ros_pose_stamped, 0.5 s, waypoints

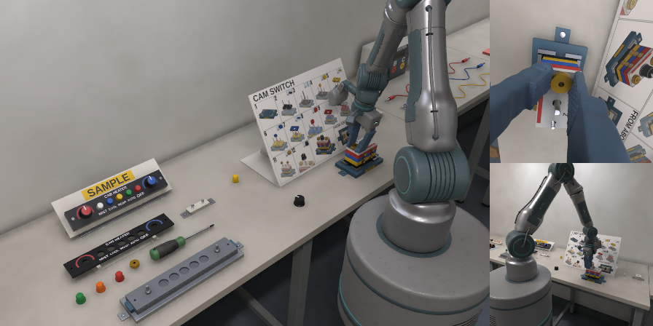R 445 -182 92, 13 1 -99, 99 5 13, 24. Base. Camera -475 775 956, 69 -42 -59, -52 -86 0
pose: {position: {x: 0.4451, y: -0.1818, z: 0.0921}, orientation: {x: 0.687, y: 0.724, z: 0.047, w: 0.043}}
gripper: {position: 0.0237}
base: {forward: 0.0000, left: 0.0000, turn_left: 0.000}

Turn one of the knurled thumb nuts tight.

pose: {position: {x: 0.4402, y: -0.1925, z: 0.0917}, orientation: {x: 0.942, y: 0.329, z: 0.018, w: 0.065}}
gripper: {position: 0.0179}
base: {forward: -0.0001, left: 0.0001, turn_left: 0.000}
